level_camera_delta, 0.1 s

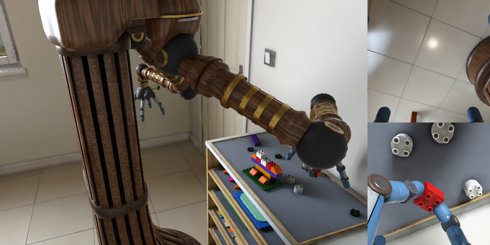R 486 683 980, 6 100 4, 81 -8 58, 25, tips 0 -22 177, 123 0 174, 0 22 177, -123 0 174. L -277 752 1806, 0 100 -1, 99 0 -11, 195, tips 0 110 179, 110 0 179, 0 -110 179, -110 0 179. Base. Camera 767, -2 42 91, 100 4 0

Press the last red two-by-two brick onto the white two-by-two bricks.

R456481519499507503484t500525484i497500502m501466477r507500503 L500500500500500500500 B500500500
